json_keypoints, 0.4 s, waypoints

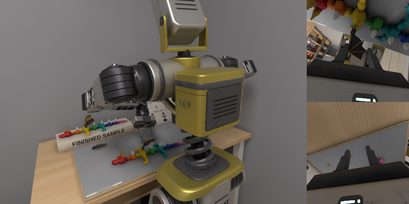R 341 -330 84, 0 1 -100, -99 11 0, 44. L 279 20 105, -68 17 -71, -8 -98 -17, 51. Base. Camera -405 377 516, 83 -48 -27, -51 -86 -4
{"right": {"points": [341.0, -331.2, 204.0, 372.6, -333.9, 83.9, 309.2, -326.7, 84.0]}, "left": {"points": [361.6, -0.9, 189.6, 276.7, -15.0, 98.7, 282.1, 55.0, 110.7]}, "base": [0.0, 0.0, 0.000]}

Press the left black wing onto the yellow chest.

{"right": {"points": [340.9, -331.0, 203.8, 372.6, -333.8, 83.8, 309.2, -326.7, 83.8]}, "left": {"points": [359.3, -0.4, 184.7, 274.7, -8.8, 94.6, 279.9, 51.4, 105.0]}}
